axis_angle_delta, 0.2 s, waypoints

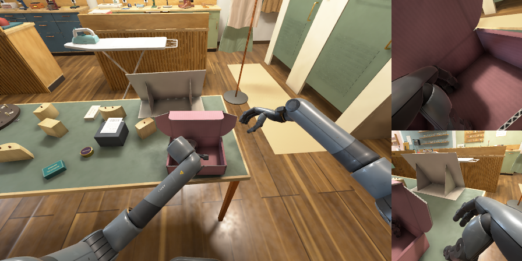R 651 -203 138, -17 60 -78, 96 29 2, 52, tips 17 12 123, 27 81 124, 6 81 124, -16 81 121. L 547 43 18, 0 -3 -100, -100 7 -1, 70, tips 17 -3 123, 27 -89 125, 6 -89 123, -16 -90 121. Base. Head 3 46. Camera 125 4 627, 70 3 -71, 5 -100 0

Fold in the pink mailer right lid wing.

right position: 2.6 0.7 -0.6; rotation: 0.71 0.20 -0.67 9.7; gripper: 5.2; thumb: 0.0 0.0 0.0; index: 0.0 0.0 0.0; middle: 0.0 0.1 0.0; ring: 0.0 0.0 0.0
left position: -0.2 0.0 -1.6; rotation: 0.15 0.96 -0.24 0.8; gripper: 7.0; thumb: 0.0 0.0 0.0; index: 0.0 0.0 0.0; middle: 0.0 -0.1 0.1; ring: 0.0 0.0 0.0
base: 0.0 0.0 0.0
